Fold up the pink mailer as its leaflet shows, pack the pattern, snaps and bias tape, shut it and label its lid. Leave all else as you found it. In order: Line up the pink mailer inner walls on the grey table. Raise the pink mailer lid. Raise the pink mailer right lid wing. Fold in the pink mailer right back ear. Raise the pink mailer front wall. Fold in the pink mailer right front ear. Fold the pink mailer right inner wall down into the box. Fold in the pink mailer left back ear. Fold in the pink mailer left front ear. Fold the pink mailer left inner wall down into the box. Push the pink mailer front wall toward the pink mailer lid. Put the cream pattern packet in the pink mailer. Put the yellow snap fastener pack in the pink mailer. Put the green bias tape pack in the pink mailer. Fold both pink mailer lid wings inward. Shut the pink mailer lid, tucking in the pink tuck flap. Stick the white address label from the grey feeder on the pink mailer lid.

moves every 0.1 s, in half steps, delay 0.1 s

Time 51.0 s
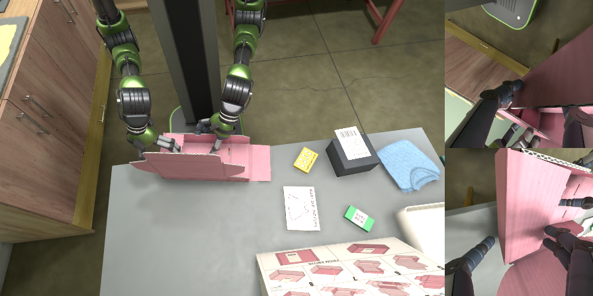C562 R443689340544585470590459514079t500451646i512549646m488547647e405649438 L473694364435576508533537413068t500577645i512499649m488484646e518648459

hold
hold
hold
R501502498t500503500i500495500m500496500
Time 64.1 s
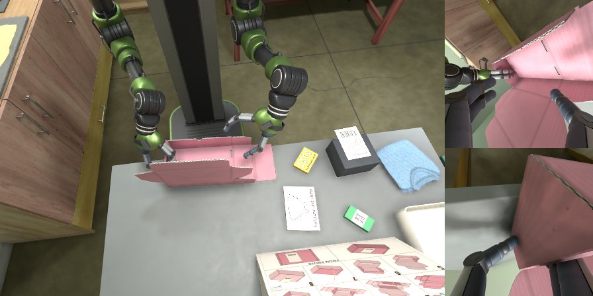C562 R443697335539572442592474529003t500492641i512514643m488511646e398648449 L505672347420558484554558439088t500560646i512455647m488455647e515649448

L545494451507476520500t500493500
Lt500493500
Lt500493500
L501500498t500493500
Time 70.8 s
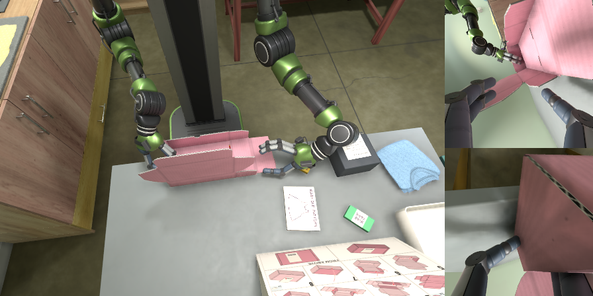C562 R443698335539571442592474530003t500495640i512516643m488515647e398648449 L526683335401517499516591462074t500546645i512455647m488455647e535642415

L496508502547484501500
L496508502547486501500
L496508502547486501500
L494510501547484501500
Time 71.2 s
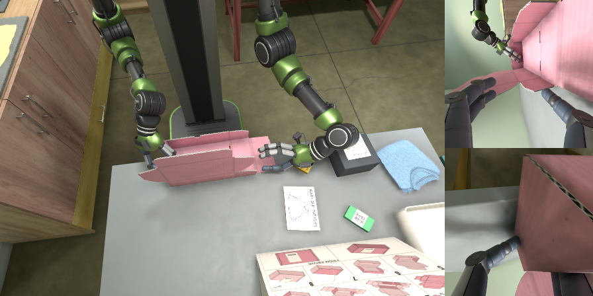C562 R443698335539571442592474530003t500495640i512516643m488515647e398648449 L526684335402517494518598489074t500546645i512455647m488455647e535641413

L494510501546484502500
L494510501546484502500
L494510501546484502500
L494510501546484505500
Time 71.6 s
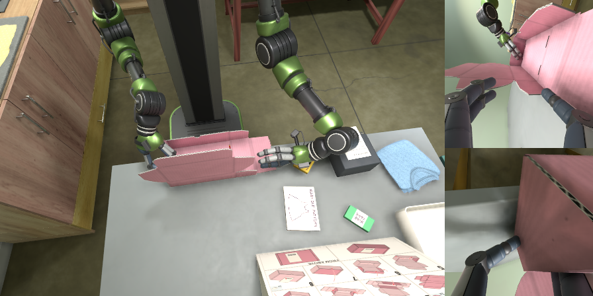C562 R443698335539571442592474530003t500495640i512516643m488515647e398648449 L525686335402518490516597516074t500546645i512455647m488455647e536640411

L493512500546484505500
L493512500546482505500
L491512498546482505500
L490512500545482507500
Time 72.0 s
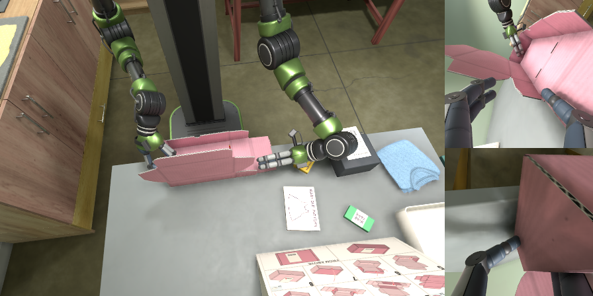C562 R443698334539571442592474530003t500495640i512516643m488515647e398648449 L524688334403518485511590542074t500546645i512455647m488455647e537638408

L487512497545484507500
L481514498543484510500
L472516497542484512500
L465518496540486513500
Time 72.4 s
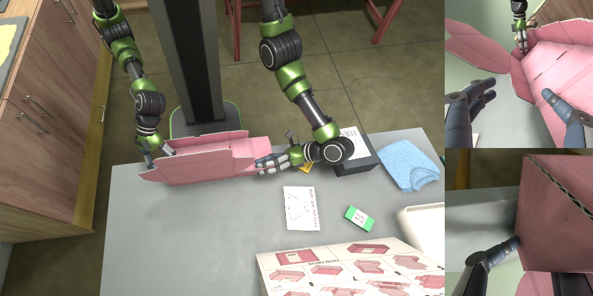C562 R443698334539571442592474530003t500495640i512516643m488515647e398648449 L522690334404518481502577564074t500546645i512455647m488455647e538637405

L464518495539490515500
L471514495529494512500
hold
L493502500506498502500
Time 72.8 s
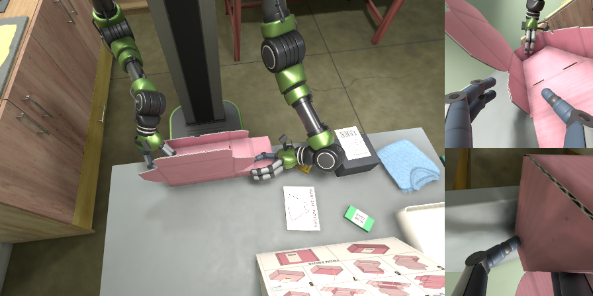C562 R443698334539571442592474530003t500495640i512516643m488515647e398648449 L517693333403515478492562578074t500546645i512455647m488455647e538634400

hold
L499498502
hold
hold
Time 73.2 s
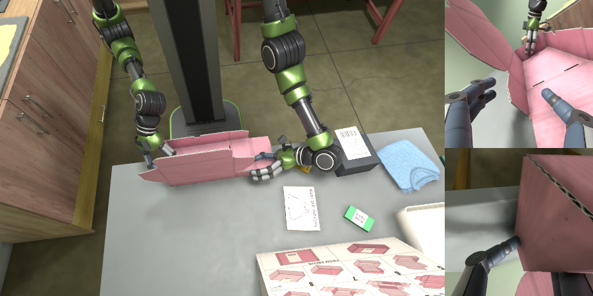C562 R443698335539571442592474530003t500495640i512516643m488515647e398648449 L516693333404515478492561579074t500546645i512455647m488455647e538633400

L475500496501500498500
L451502495504498495500
L430504492508498493500
R499516504 L428506495512496491500
L443510502
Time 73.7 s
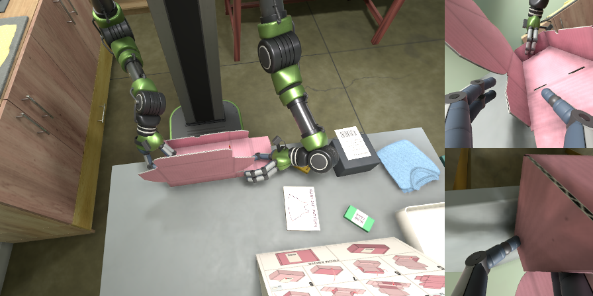C562 R443698335539571442592474530003t500495640i512516643m488515647e398648449 L511693332404517478492560580074t500546645i512455647m488455647e535635402

L463518512508498496500
L483518512497500498500
L493516510485502496500
L496506509470504493500
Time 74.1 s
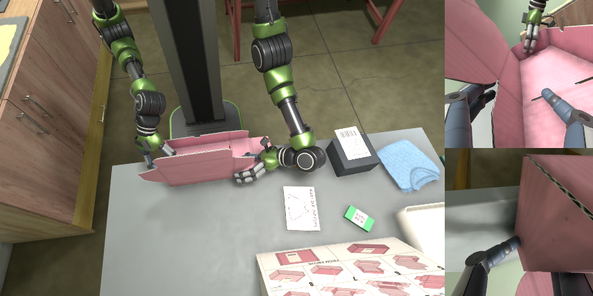C562 R443698335539571442592474530003t500495640i512516643m488515647e398648449 L503696333405521478493557582074t500545645i512455647m488455647e531638404

L494502508462506491500t500503500
L495502506466506492500t500505500
Lt500506500i500504499
Lt500507500
